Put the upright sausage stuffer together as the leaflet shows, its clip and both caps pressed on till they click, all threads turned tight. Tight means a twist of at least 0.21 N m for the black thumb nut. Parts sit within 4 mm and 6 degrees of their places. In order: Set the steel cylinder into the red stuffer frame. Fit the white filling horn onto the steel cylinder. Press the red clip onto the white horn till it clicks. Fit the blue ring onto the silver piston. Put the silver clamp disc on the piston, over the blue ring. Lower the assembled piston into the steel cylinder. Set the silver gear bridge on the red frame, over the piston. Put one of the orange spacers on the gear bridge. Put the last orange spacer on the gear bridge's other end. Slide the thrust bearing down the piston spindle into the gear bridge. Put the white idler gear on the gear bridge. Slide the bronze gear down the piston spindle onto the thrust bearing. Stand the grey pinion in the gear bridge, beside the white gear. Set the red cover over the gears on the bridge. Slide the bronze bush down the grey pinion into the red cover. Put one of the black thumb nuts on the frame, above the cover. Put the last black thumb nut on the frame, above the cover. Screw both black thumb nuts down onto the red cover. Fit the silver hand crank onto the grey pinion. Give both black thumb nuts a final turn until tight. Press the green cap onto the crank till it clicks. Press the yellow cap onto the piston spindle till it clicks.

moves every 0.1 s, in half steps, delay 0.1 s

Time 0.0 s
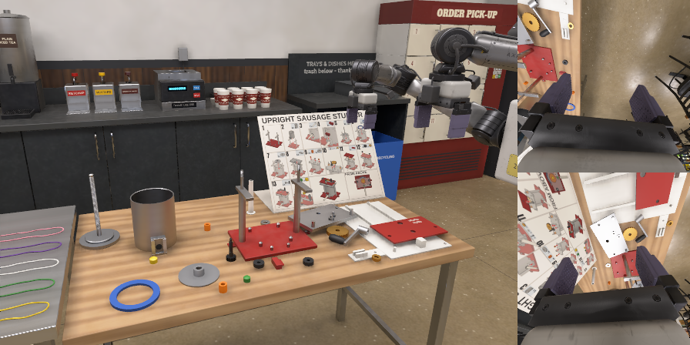C519 R588571587500600500534500406094e640538649 L600548466500600500534500406094e679519454

hold
R500496500 L500498500
R500490500e500490500 L500490500e500490500
R500478500e500478500 L500478500e500476500
R500468500e500466500 L500466500e502464499
R500458500e500460500 L500458500e500460500
R500450500e501456497 L500450500e499458503
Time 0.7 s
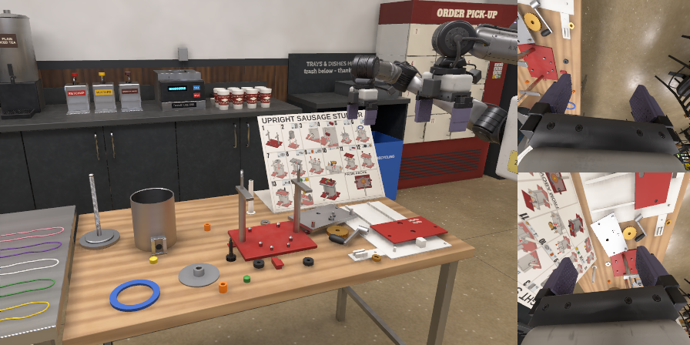C519 R588567587500600500534500406094e640534649 L600544466500600500534500406094e679515454

R500448500e501454497 L500448500e499458505
R500454500e499456498 L500454500e499460503
R500462500e500460500 L500460500e500460500
R500462500e500460500 L500462500e499460498
R500458500e500460500 L500458500e500458500
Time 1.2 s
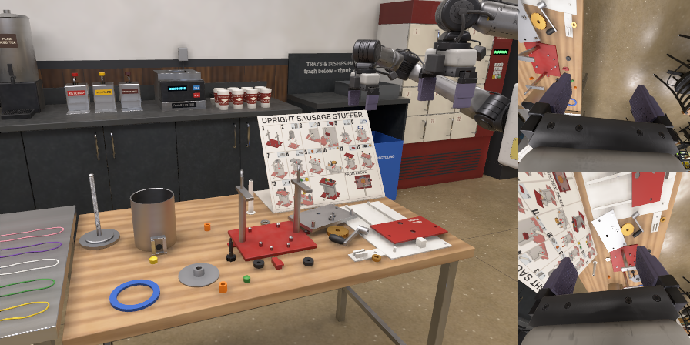C519 R588554587500600500534500406094e640522649 L600531466500600500533500406094e679504454

R500458500e500460500 L499460498e500458500
R500462500e500460500 L499462498e500460500
R500460500e500460500 L500460500e500460500
R500460500e500460500 L501458502e500460500
R500462500e500460500 L500460500e500460500
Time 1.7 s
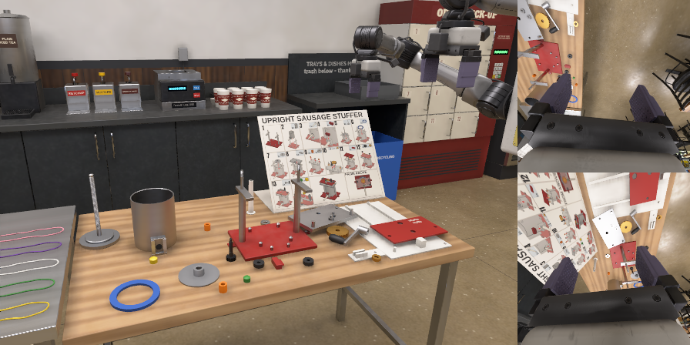C519 R588544587500600500534500406094e640512649 L600521466500600500534500406094e679493454

R500460500e500460500 L500460500e500460500
R500460500e500460500 L500462500e499460498
R500460500e500460500 L500462500e499460498
R500462500e500460500 L500462500e500460500
R500460500e500460500 L500458500e500460500
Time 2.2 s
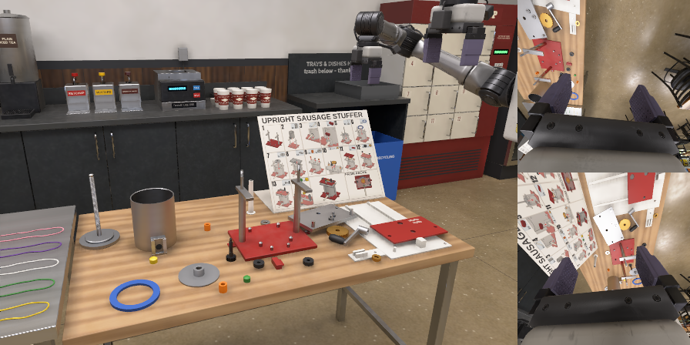C519 R588533587500600500534500406094e640501649 L600510466500600500534500406094e679483454

R500460500e500460500 L500458500e500458500
R500460500e500460500 L500460500e500458500
R500462500e500460500 L500462500e500460500
R500464500e500460500 L500464500e499460498
R500470500e499464503 L500472500e501460495
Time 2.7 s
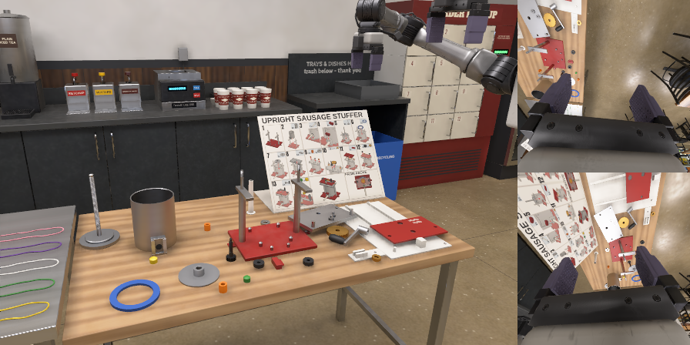C519 R588522587500600500534500406094e640488649 L600499466500600500534500406094e679470454

R500482500e499476503 L500482500e501472495
hold
hold
hold
hold
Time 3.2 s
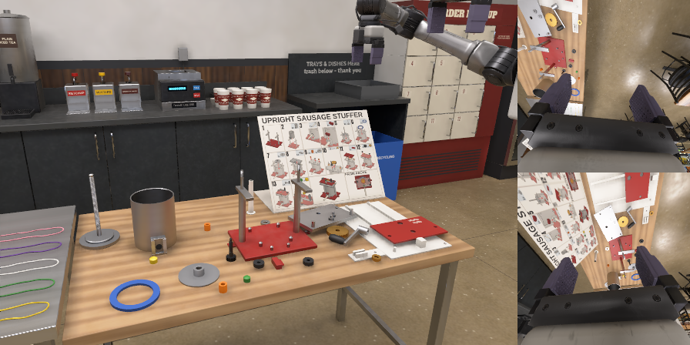C519 R588519587500600500534500406094e640485649 L600496466500600500534500406094e679466453

hold
R500498500
B504500495
B511500487
L497498499 B518500477
B526501469
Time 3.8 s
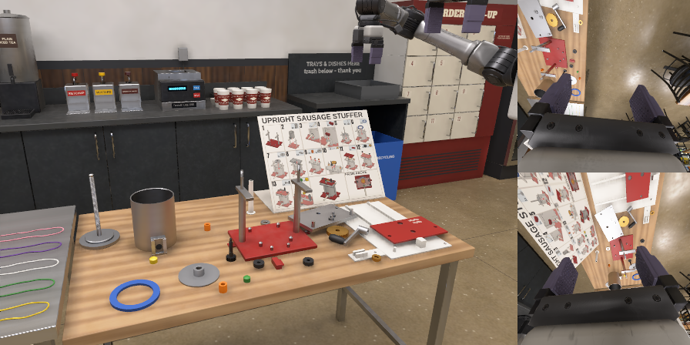C519 R587519590500600500531500405094e640485651 L596496469500600500531500405094e672466454

B533502460
B540503452
B546504446
B553507439
B558511434
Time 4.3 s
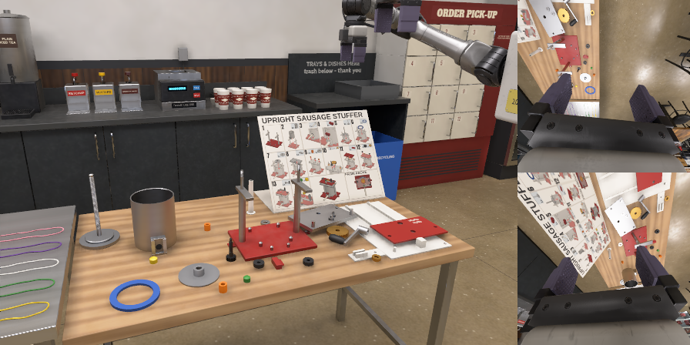C519 R579519605500600500517500402094e640485657 L570496483500600500517500401094e646466458

B562514428
B565518425
B567523422
B567527421
B566531420
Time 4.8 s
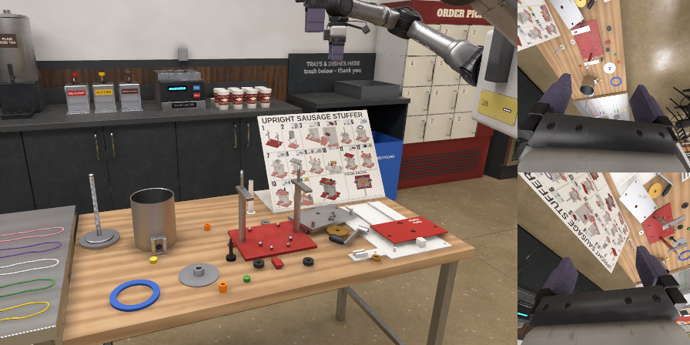C519 R568519629500600500488500401094e643485662 L525495516500600500488500401094e585466471

B564535421
B560538422
B555539425
B550540428
B545540432
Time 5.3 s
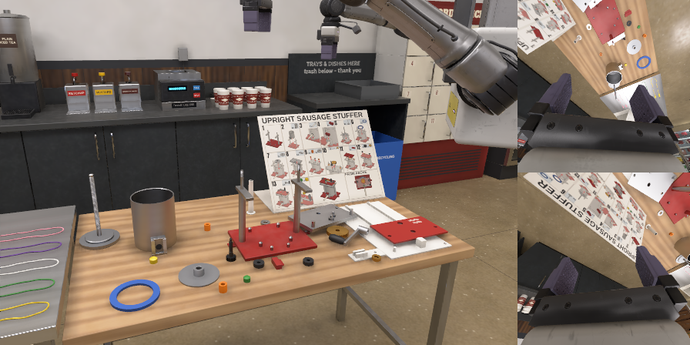C519 R567519643500600500463500407094e647485656 L496495544500600500463500407094e547466483

B539538438
B532535444
B526531452
B521527459
B516522467
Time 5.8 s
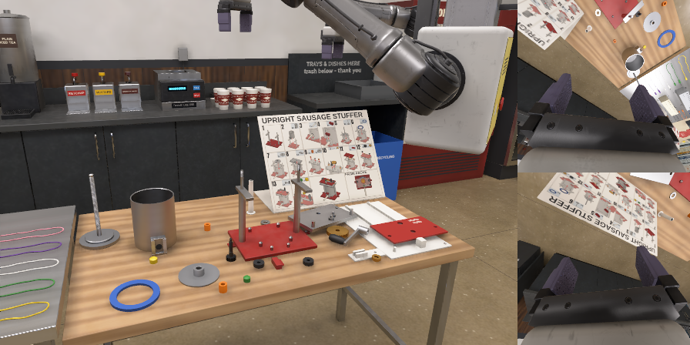C519 R572519649500600500443500418094e653485642 L481495570500600500442500418094e514466499

B511517476
B506511485
hold
hold
hold
